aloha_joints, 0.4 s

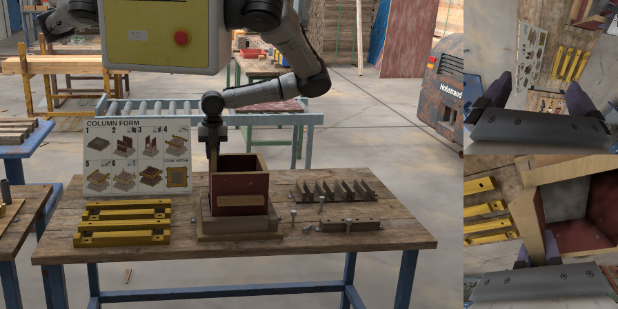R joints 52 24 -111 117 42 -79 87, 249 -55 253, 0 -1 -100, 31 -95 1, 18. L joints 65 48 -59 121 83 -101 -5, 450 199 570, 4 -13 -99, -95 -31 0, 94. Torso joints 642. Camera -1210 -423 826, 91 19 -36, 21 -98 2
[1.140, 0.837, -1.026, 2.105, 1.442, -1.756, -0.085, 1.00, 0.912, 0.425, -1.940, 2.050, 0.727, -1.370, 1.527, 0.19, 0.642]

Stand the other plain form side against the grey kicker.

[1.141, 0.837, -1.026, 2.105, 1.443, -1.756, -0.084, 1.00, 0.887, 0.417, -1.954, 1.994, 0.704, -1.332, 1.512, 0.00, 0.642]
